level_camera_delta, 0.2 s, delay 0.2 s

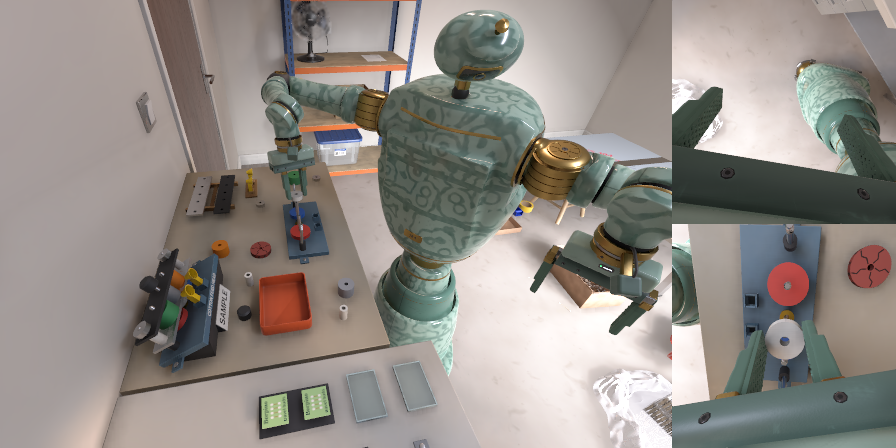R -100 493 736, 9 98 -18, -90 0 -44, 34. L 408 440 334, 0 100 0, -73 0 69, 110. Base. Camera 1528, 1 63 77, 100 -2 0

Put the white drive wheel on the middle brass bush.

R501509500500500500494 L500500500 B500500500
